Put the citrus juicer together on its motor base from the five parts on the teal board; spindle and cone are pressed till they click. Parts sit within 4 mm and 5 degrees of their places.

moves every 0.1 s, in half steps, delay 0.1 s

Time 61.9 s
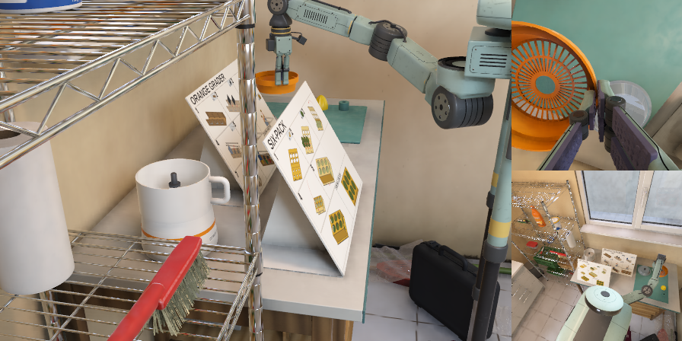C524 R518611692500600501524501403002e596577653

R504472485
R501488493500498500500
hold
R500500500500500500500
hold
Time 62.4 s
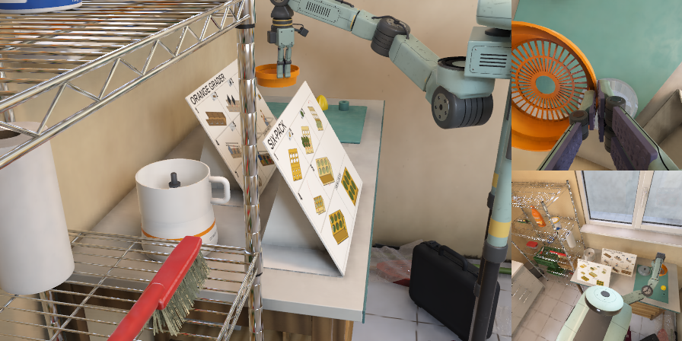C524 R519607690500600500526500404002e596575653

hold
B499501500
B497506500
R500498500 B492514500
B487523500
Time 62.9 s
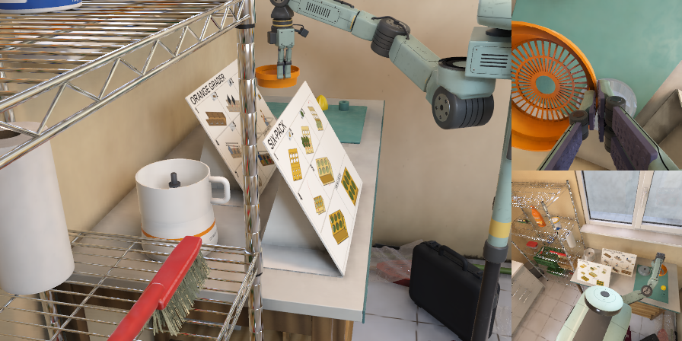C524 R519608688500600500526500404002e596575650

B482530500
B481533500
B481532500
B484528500
B488520500
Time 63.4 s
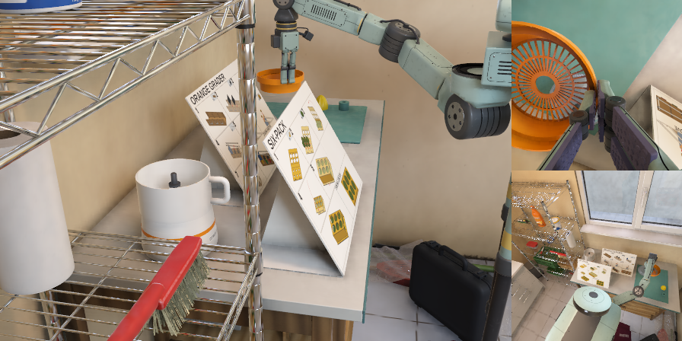C524 R521607668500600500526500404002e598575631

B494510500
hold
hold
hold
hold
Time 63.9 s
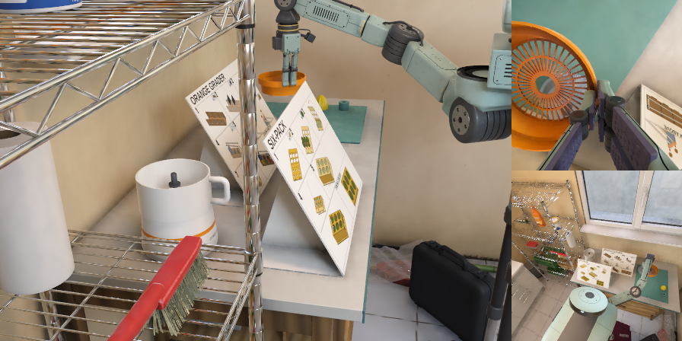C524 R522608666500600500526500404002e599575628

hold
hold
R501498497
R504490479500496500500
R508478457502494499500
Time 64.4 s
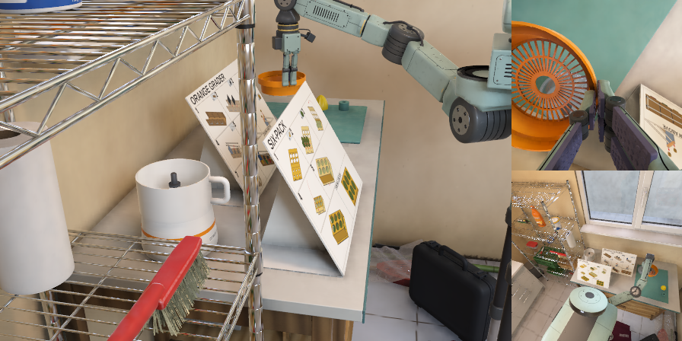C524 R522607664500600500528500404002e600575628

R515464435501490497500
R520454415500488496500
R521452408500486496500e529470496
R518452405500486496500e523468492
R512454403498486496500e511472491
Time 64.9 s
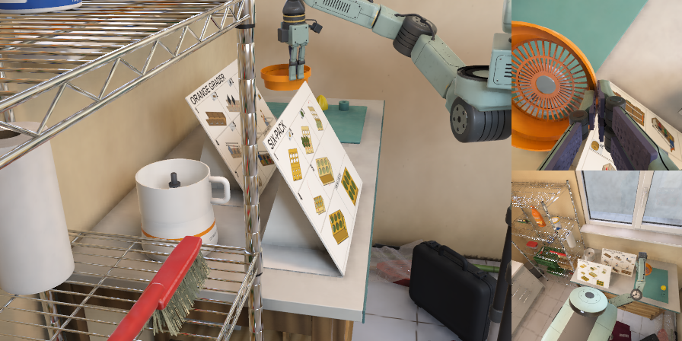C524 R527596642503600503538501408002e608569628

R505456402498484496500e500476489
R497460399499482498500e490478487
R488464396499482498500e479474483
R479470398499482498500e470476480
R473474398497482499500e460478478
